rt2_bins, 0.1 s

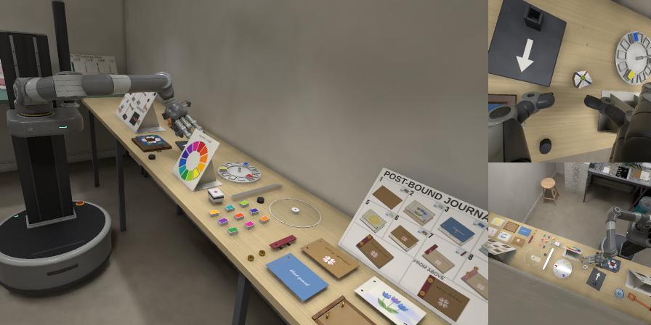R 415 594 105, 24 34 -91, 96 8 28, 49, tips 0 -37 159, 30 125 157, 0 35 161, -30 117 164. Base. Camera 1733 -56 625, -72 57 -40, 58 81 12

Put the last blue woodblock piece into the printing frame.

0 135 133 129 116 131 138 174 128 128 128 128 128 128 128 128 128 128 128 128 128 128 128
